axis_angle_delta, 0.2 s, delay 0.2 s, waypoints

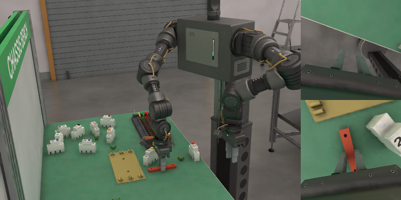R 476 83 15, 0 0 -100, -42 -91 0, 21. L 351 381 142, 0 0 -100, -30 -95 0, 31. Base. Camera 1395 1198 895, -57 -74 -35, -78 63 -4

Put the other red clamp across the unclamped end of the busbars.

right position: 0.0 0.0 1.5; rotation: 0.36 0.08 0.93 0.7; gripper: 1.1
left position: -0.1 0.0 0.0; rotation: 0.12 -0.37 0.92 0.5
base: 0.0 0.0 0.0
